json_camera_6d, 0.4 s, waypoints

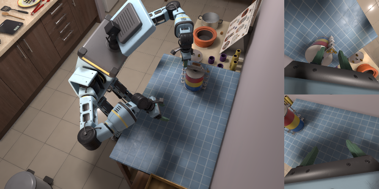R 128 102 1346, 68 33 66, 18 80 -58, 92. L 277 -209 1543, 9 56 82, -13 -81 57, 44. Base. Camera 1376, -9 -57 -82
{"right": {"position": [0.128, 0.102, 1.346], "rotation": [0.715, -0.509, -0.479, 0.180, 0.796, -0.577], "gripper": 0.092}, "left": {"position": [0.277, -0.209, 1.543], "rotation": [-0.988, 0.157, -0.004, -0.131, -0.811, 0.570], "gripper": 0.044}, "base": [0.000, 0.000, 0.000]}

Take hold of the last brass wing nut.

{"right": {"position": [0.128, 0.102, 1.346], "rotation": [0.715, -0.509, -0.479, 0.180, 0.796, -0.577], "gripper": 0.092}, "left": {"position": [0.277, -0.209, 1.543], "rotation": [-0.563, 0.707, -0.428, -0.822, -0.428, 0.375], "gripper": 0.044}, "base": [0.000, 0.000, 0.000]}
